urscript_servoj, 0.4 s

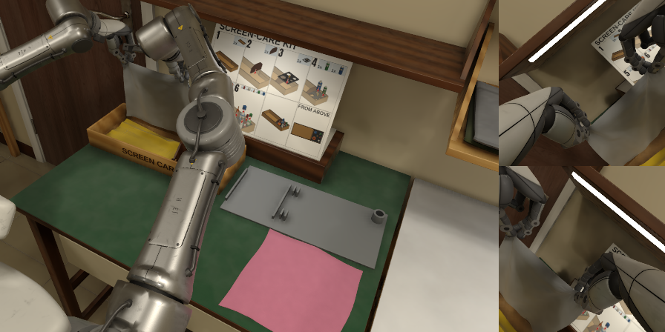R joints 112 21 -84 42 -101 61 -138, 819 98 235, 24 -1 -97, 96 13 24, 0, tips 18 47 132, 25 62 134, 7 60 134, -11 46 60. L joints 79 57 -46 85 61 -71 33, 823 287 238, 24 -1 -97, -96 17 -24, 0, tips 18 -46 133, 26 -60 135, 6 -58 134, -11 -46 60. Torso joints 500. Base. Camera -63 -428 800, 72 24 -65, 39 -92 9
servoj([1.9628, 0.3671, -1.4604, 0.7246, -1.7671, 1.0648, -2.4044]) # right
rq_move(255) # right
set_thumb([0.018, 0.047, 0.132]) # right
set_index([0.025, 0.062, 0.134]) # right
set_middle([0.007, 0.060, 0.134]) # right
set_ring([-0.011, 0.046, 0.060]) # right
servoj([1.3712, 0.9948, -0.8095, 1.4876, 1.0657, -1.2401, 0.5734]) # left
rq_move(255) # left
set_thumb([0.018, -0.046, 0.133]) # left
set_index([0.026, -0.060, 0.135]) # left
set_middle([0.006, -0.058, 0.134]) # left
set_ring([-0.011, -0.046, 0.060]) # left
set_torso([0.500])
set_base([0.000, 0.000, 0.0000])

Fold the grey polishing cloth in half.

servoj([1.9601, 0.3683, -1.4633, 0.7322, -1.7703, 1.0622, -2.3967]) # right
set_thumb([0.018, 0.055, 0.129]) # right
set_index([0.024, 0.057, 0.133]) # right
set_middle([0.007, 0.056, 0.132]) # right
set_ring([-0.011, 0.047, 0.061]) # right
servoj([1.3631, 0.9980, -0.8087, 1.4948, 1.0627, -1.2364, 0.5762]) # left
rq_move(254) # left
set_thumb([0.019, -0.056, 0.130]) # left
set_index([0.024, -0.053, 0.133]) # left
set_middle([0.006, -0.055, 0.132]) # left
set_ring([-0.011, -0.047, 0.061]) # left
set_base([0.000, 0.000, -0.0003])
